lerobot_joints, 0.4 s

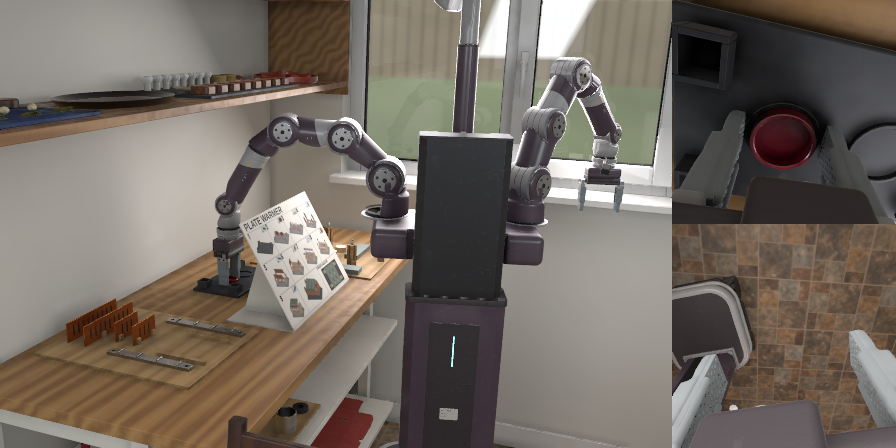R joints 47 18 6 112 0 43 -47, 303 -450 236, 0 0 -100, 0 -100 0, 94. L joints 88 48 26 76 0 30 -12, 76 637 28, 0 0 -100, 97 -25 0, 57. Torso joints 727. Base. Camera -1830 148 717, 96 9 -26, 10 -99 2
{"right_j1.pos": 47.2, "right_j2.pos": 18.3, "right_j3.pos": 5.9, "right_j4.pos": 112.4, "right_j5.pos": 0.0, "right_j6.pos": 43.5, "right_j7.pos": -47.2, "right_grip.pos": 100, "left_j1.pos": 87.9, "left_j2.pos": 47.9, "left_j3.pos": 26.0, "left_j4.pos": 75.6, "left_j5.pos": -0.3, "left_j6.pos": 30.4, "left_j7.pos": -12.4, "left_grip.pos": 61, "t1.pos": 727.3, "forward.pos": 0.0, "left.pos": 0.0, "turn_left.pos": 0.0}

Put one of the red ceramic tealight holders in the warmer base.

{"right_j1.pos": 47.2, "right_j2.pos": 18.3, "right_j3.pos": 5.9, "right_j4.pos": 112.4, "right_j5.pos": 0.0, "right_j6.pos": 43.5, "right_j7.pos": -47.2, "right_grip.pos": 100, "left_j1.pos": 86.2, "left_j2.pos": 44.9, "left_j3.pos": 25.7, "left_j4.pos": 77.4, "left_j5.pos": -1.7, "left_j6.pos": 31.6, "left_j7.pos": -8.5, "left_grip.pos": 61, "t1.pos": 727.3, "forward.pos": -0.1, "left.pos": -0.2, "turn_left.pos": 0.0}
